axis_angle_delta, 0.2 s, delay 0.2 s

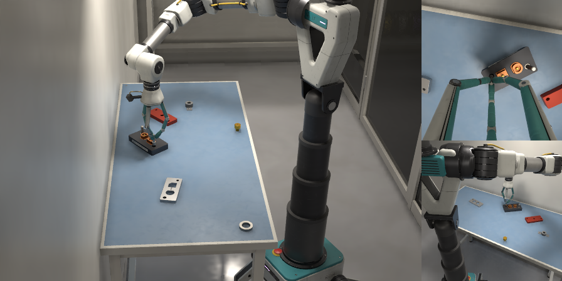R 500 -343 918, 0 0 -100, -72 -70 0, 5, tips 0 -10 199, 7 4 199, -8 4 199. Base. Camera 1282 1504 2113, -42 -75 -52, -88 48 1

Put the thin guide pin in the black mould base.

position: -0.1 -0.1 -0.5; gripper: 0.0; thumb: 0.0 0.5 -0.2; index: -0.8 -0.3 -0.3; middle: 0.8 -0.5 -0.4
base: 0.0 0.0 0.0
